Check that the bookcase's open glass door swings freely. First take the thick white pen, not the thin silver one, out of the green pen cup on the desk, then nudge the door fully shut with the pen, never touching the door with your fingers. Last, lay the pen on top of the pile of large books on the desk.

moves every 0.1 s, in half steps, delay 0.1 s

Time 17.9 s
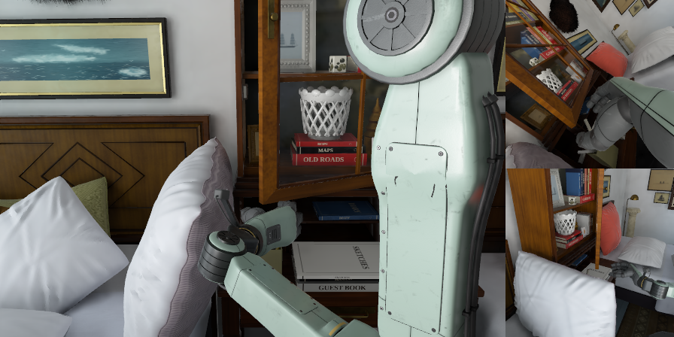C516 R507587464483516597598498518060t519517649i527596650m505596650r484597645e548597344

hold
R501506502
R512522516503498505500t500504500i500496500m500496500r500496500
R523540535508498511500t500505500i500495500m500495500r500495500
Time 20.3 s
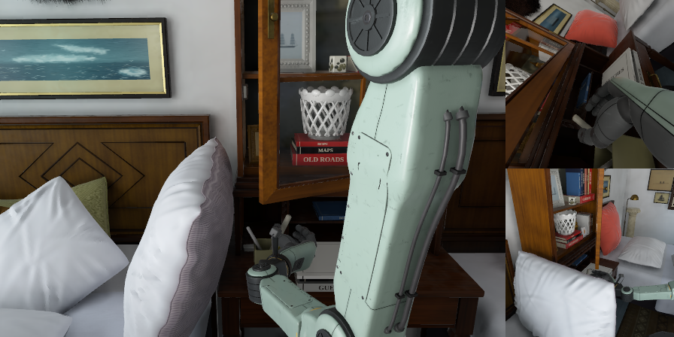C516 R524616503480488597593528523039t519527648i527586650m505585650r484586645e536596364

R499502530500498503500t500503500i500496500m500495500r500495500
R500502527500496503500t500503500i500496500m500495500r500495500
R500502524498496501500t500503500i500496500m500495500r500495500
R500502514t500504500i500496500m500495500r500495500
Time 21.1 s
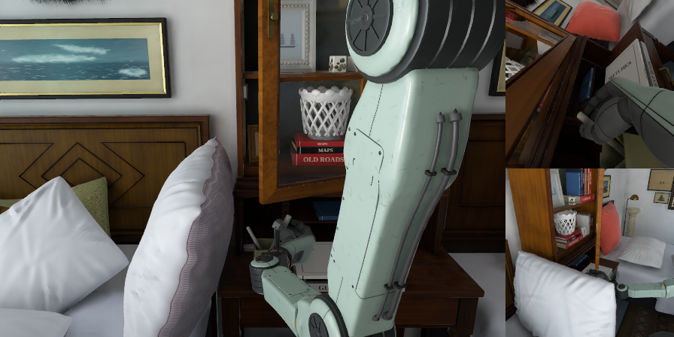C516 R524616510477488597592529525020t520535649i527576650m505573650r484573646e534595370

R500502500t500504500i500496500m500495500r500495500
Rt500504500i500496500m500495500r500495500
Rt499500500i500496500m500499500r500495500
Rt500501500i501500500m500499500
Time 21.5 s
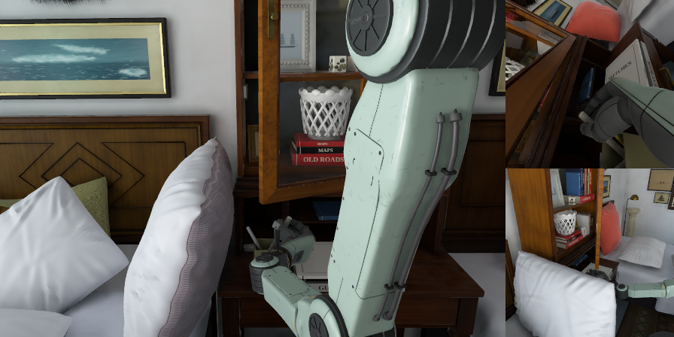C516 R524616510477489597592529525013t520538649i527572650m505568650r484567646e534595370

Rt500507498i500498499m500498499
Rt501514496i500495498m500496498
Rt501517495i499492497m500495497
Rr500497499
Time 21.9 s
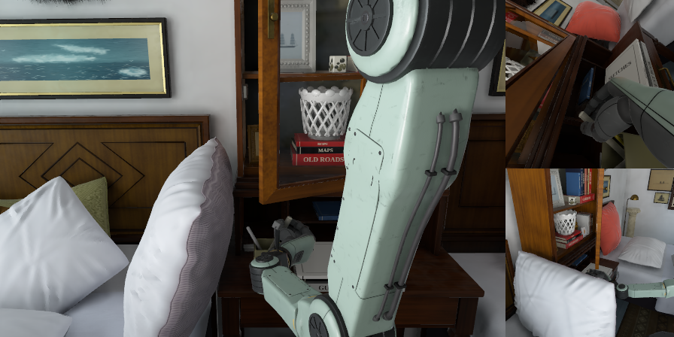C516 R524616510477489597592529525011t520540648i527571650m505568650r484565646e534595370

Rm501494498
R501500502t502517495i500491497m501494498
R510488503501500502500t502519494i500490497m501493497r500497499
R520478503502498506500t502520494i500489497
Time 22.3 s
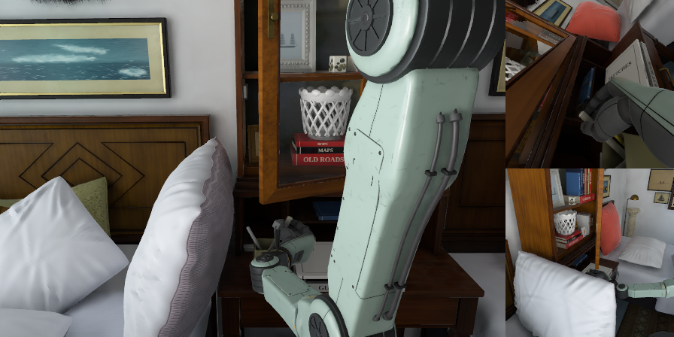C516 R524616511477488597592529525010t520540648i527571649m505567650r484564646e534595370

R528476502500498514500
R536478502500498524500
R542484500500498532500
R549490500503500535500
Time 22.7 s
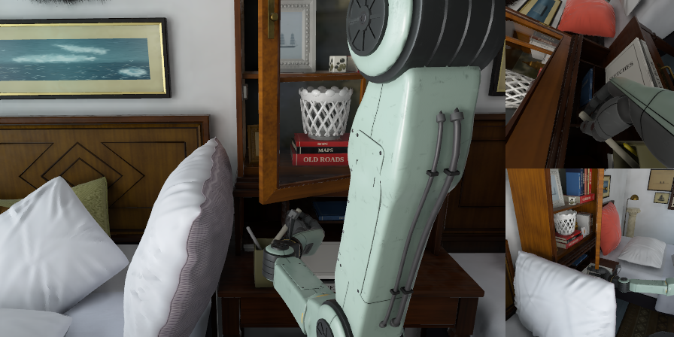C516 R531610511477485596587542527010t520540649i527571650m505567650r483564645e536596367

R554496496504500537500
R555498491504500537500
R549498480504498537500
R542498466505494535500
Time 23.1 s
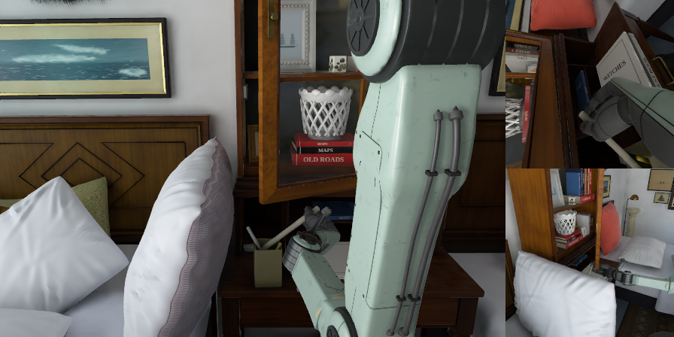C516 R543608510482476595572563529010t520540649i527571650m505567650r483564645e539596363

R536494455510488525500
R531490451515484514500
R524482454521482502500
R513476459526480492500
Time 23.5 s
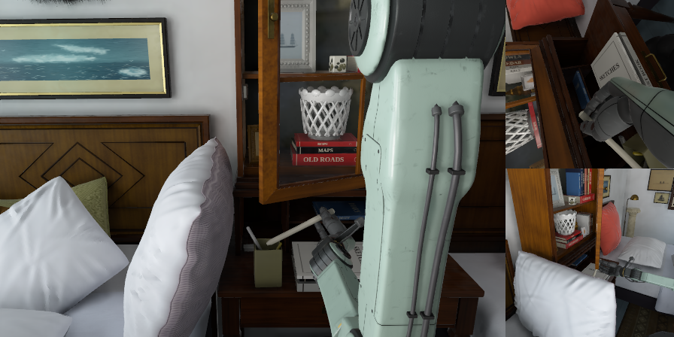C516 R550605499477465591557571542010t520540649i527571650m505567650r483564645e541597351

R503474463527482486500
R499470464529484482500
R496468463533488481500
R494466460535490480500
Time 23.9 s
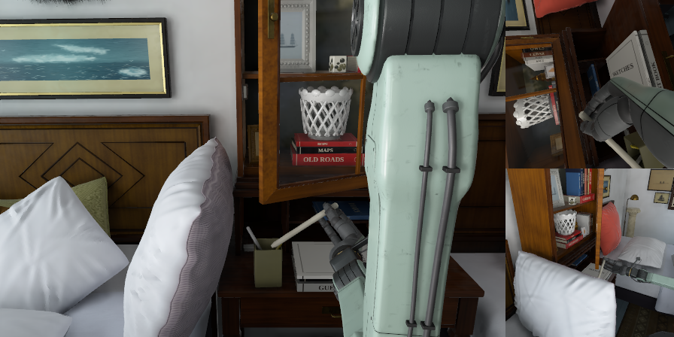C516 R550597491461451578557554562010t520540649i527571650m505567650r483564645e540597344

R492470461533490481500t500519493r501498499
R489470464532488482500
R489470466532488482500
R489470466532490482500
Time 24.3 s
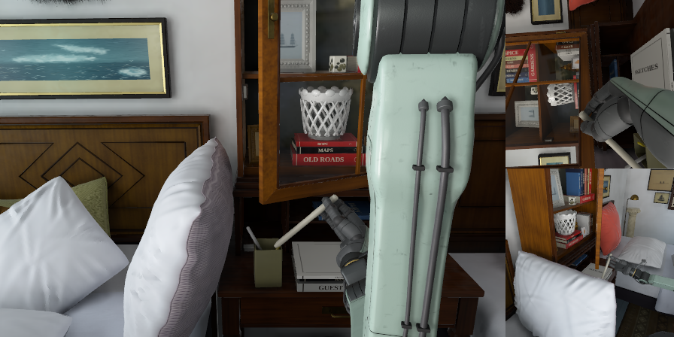C516 R548589481447441561557528577010t520540648i527571650m505567650r484564645e540597343

R490470465532490482500
R492468464532488482500
R492468464531488481500
R490468465531488481500
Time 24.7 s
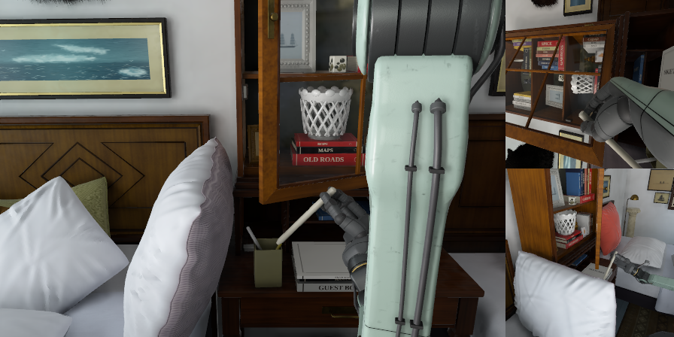C516 R545581472434437541553501585010t520540648i527571650m505567650r484564645e540597346

R490468465532488482500
R491468467532490482500
R491466467531490481500
R490466468531488481500
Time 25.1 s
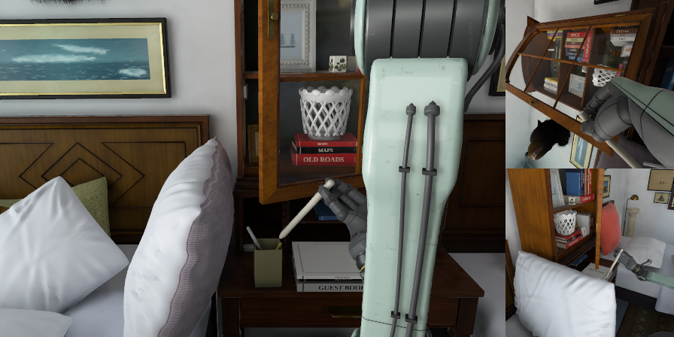C516 R542574464423440522544474586010t520540648i527571650m505567650r484564645e541597350

R490468468532488482500
R491468470532490482500
R490468468531490481500
R488468469531490481500
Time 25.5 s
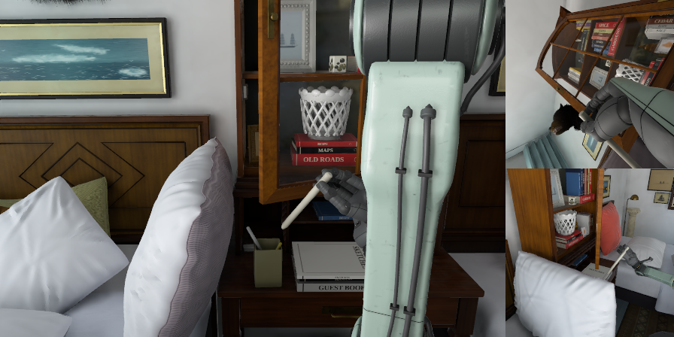C516 R539567456414450502532449580010t520540648i527571650m505567650r484564645e543597356

R488470472531490481500
R486470473532490482500
R486470473532490482500
R484472477531490481500
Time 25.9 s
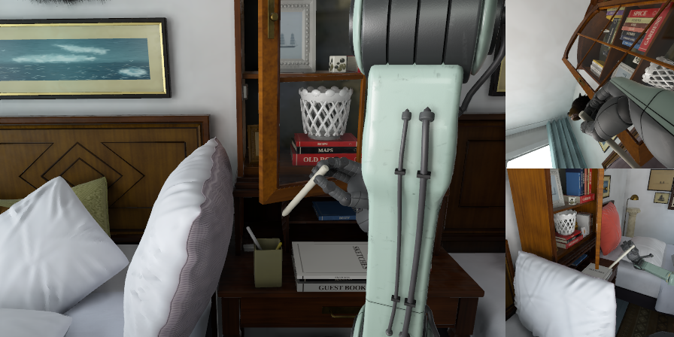C516 R536560448408464486517428567010t520540648i527571650m505567650r484563645e546596362

R483476483531492481500
R481476487532492482500i499488495
R480480492528494485500
R482486498524494485500
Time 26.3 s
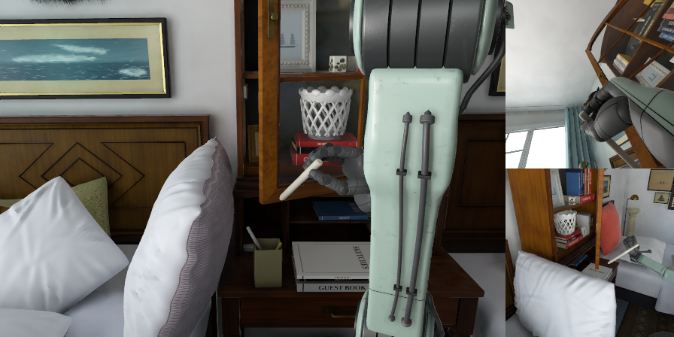C516 R532555444405483474502413549010t520540648i527571650m505567650r484563645e549595369

R487492499517496490500
R493496500509498496500
hold
hold
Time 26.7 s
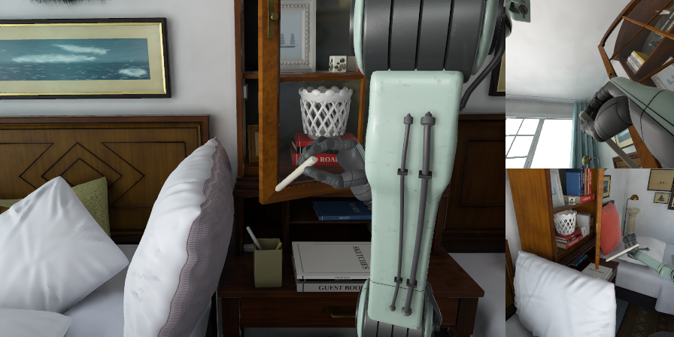C516 R529553444405492470496408539010t520540648i526571649m505567650r484563645e551594374

R500502500500500500500
hold
R498502501502500499500
R491498509508500494500
R484496516516498488500
R479494525520498486500
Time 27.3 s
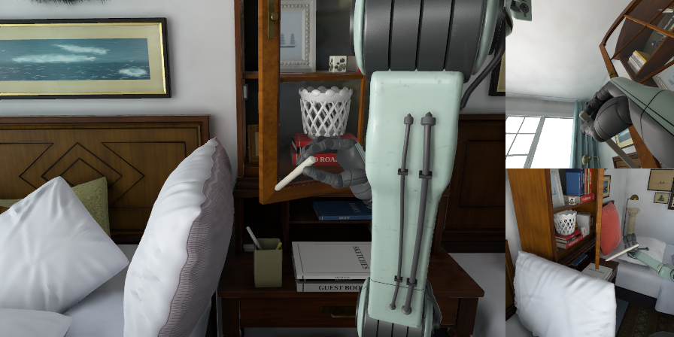C516 R529553444405495470494407536010t520540648i526571649m505567650r484563645e552593376

R475496530518500484500
R472496532516500484500
R470496534514500485500
R469498539513502484500t498519494m500494498
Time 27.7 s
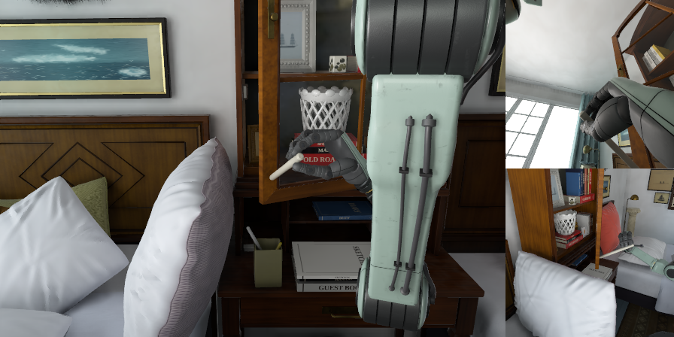C516 R523552451405510469482404523010t521540648i526571650m505567650r484563645e553590386

R467500543513502484500
R465502547512502482500
R464502550513502481500
R464502550512504479500
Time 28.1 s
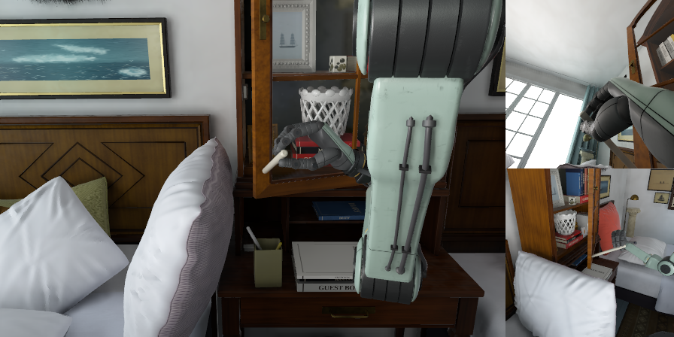C516 R516553460408525471470406515010t520540648i526571649m505567650r484563645e554585396

R465504551512504479500
R467506553512506479500
R468506555512506479500
R468506555512506479500
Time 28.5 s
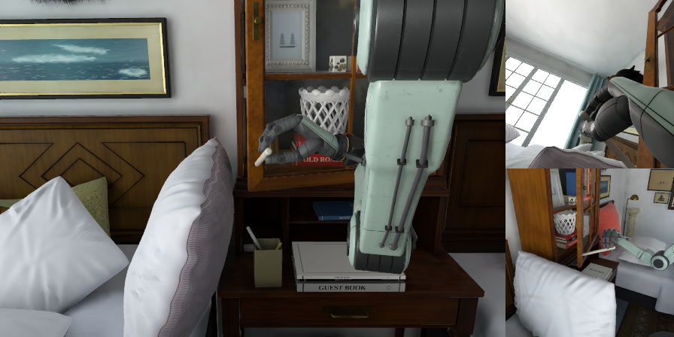C516 R508554472412541476456411507010t520540648i526571649m505567650r484563645e554579407

R470508555511506480500
R472508554509508481500
R472508554509508481500
R475508552509506481500
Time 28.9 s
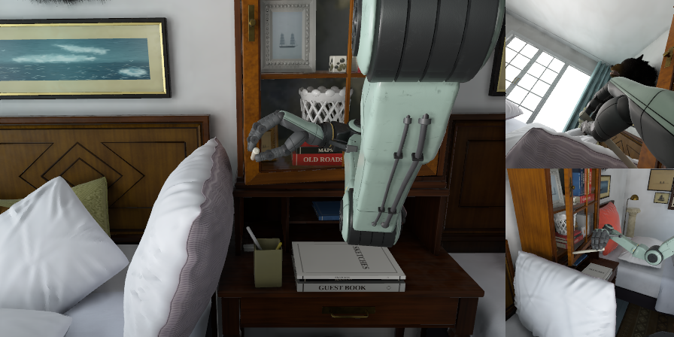C516 R502556485419556483443418503010t520540648i526571649m505567650r484563645e552572417

R480508551507506483500
R482508547507508485500
R483508542507508485500
R485508535506506488500
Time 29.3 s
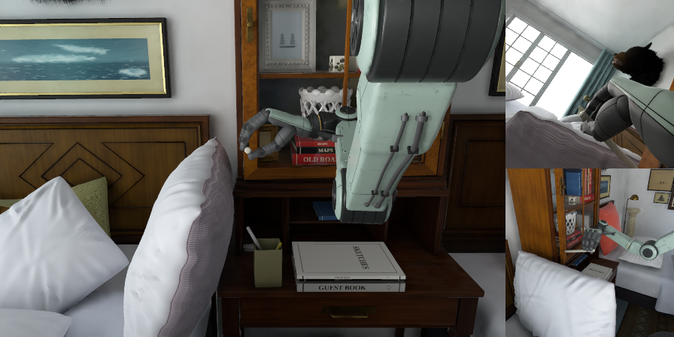C516 R497558497426566489433426502010t520540648i526571649m505567650r484563645e550565425

R488506531505504489500
R494504519
R499500506502502499500
hold
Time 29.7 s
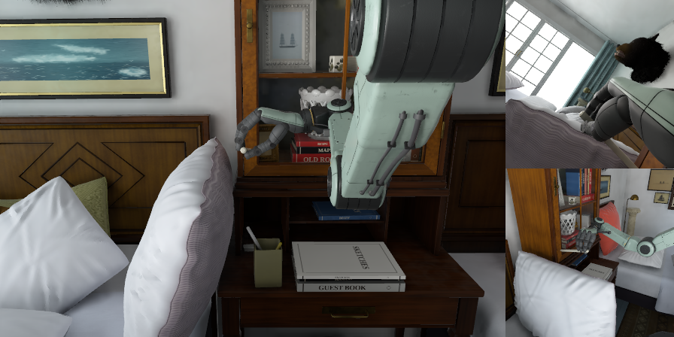C516 R495559503431572493428431502010t520540648i526571649m505567650r484563645e549560429

hold
R500502500
R498506497499500498500
R489520478494504492500
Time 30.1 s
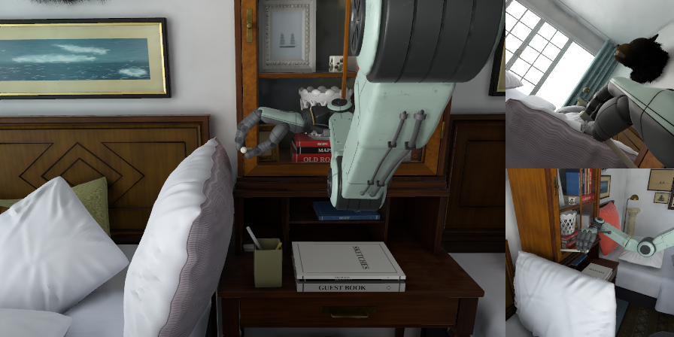C516 R495559503431572494428431502010t520540648i526571649m505567650r484563645e549561428

R486538459491506484500t498519494i501489496r500497499
R497556458489512478500
R516570471488518472500
R535578490489522471500
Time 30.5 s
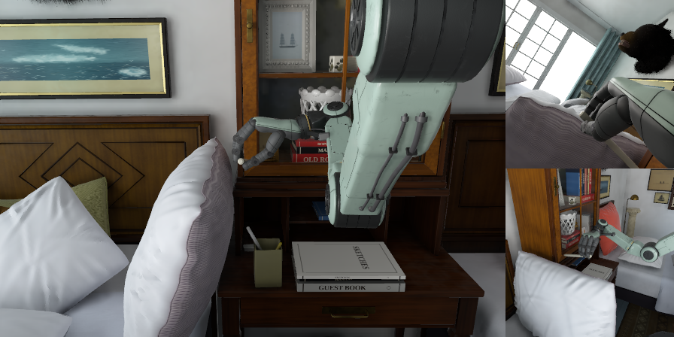C516 R494567496439579493421440510010t520540649i527571649m505567650r484563645e547568421

R547580504492522471500
R555582512493522473500
R559582517496524473500
R560582519498524472500
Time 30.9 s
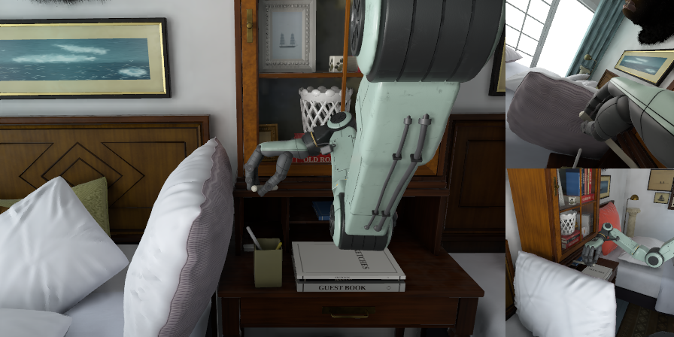C516 R504585496456590495413459528010t520540649i528570649m505567650r484563645e548574414

R561582520499522471500
R562582522500520473500
R561580520501518477500
R560582519501518477500
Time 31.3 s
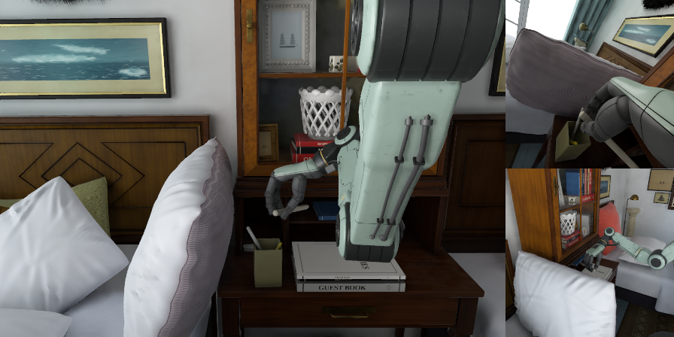C516 R519603501475597499413477544010t520540649i528570649m505567650r484563645e550577410

R560582519501518477500
R555578515502514482500
R550572511503512483500
R543566506502510486500
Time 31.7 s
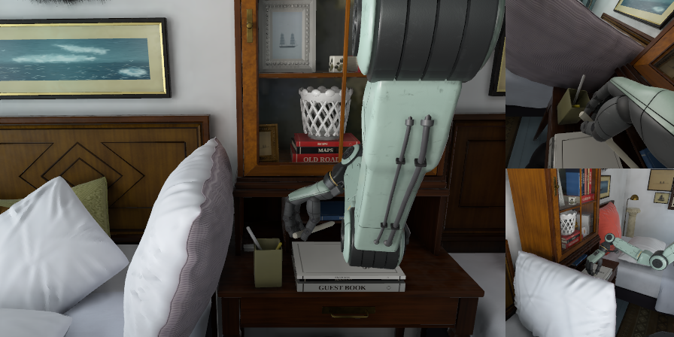C516 R533621504489599501417491555010t520540649i528570649m505567650r484563645e552579408

R536558502502508489500i499490497
R529550499501508492500
R526542499501506494500
R524536500499506496500
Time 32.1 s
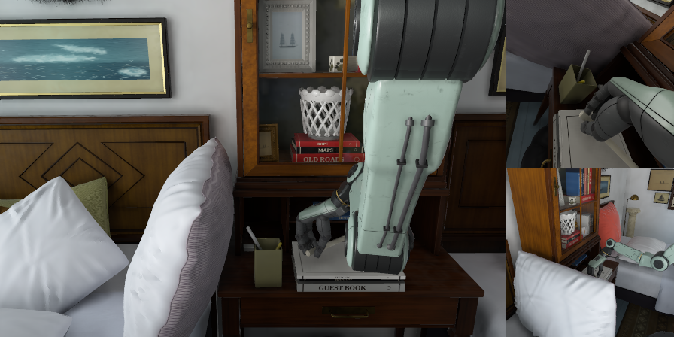C516 R542634505498600502420497561010t520540649i527570649m505567650r484563645e553580406

R520530501
R517526500500504500500
R514520500500504500500
R509512499
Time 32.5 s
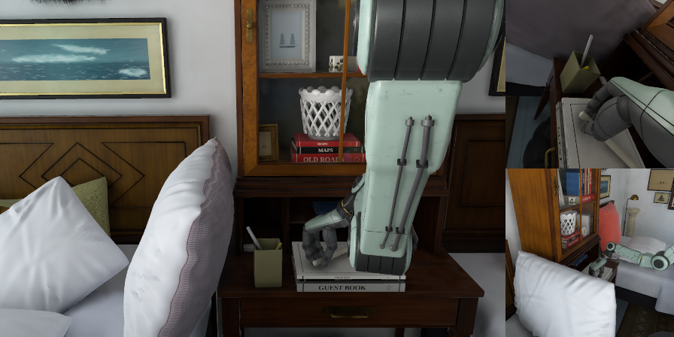C516 R546641505499600501423499563010t519540649i527570650m505567650r484563645e554580405

hold
Rt499519494r501496498
hold
Rt499514496i500492498m500495498r500497498
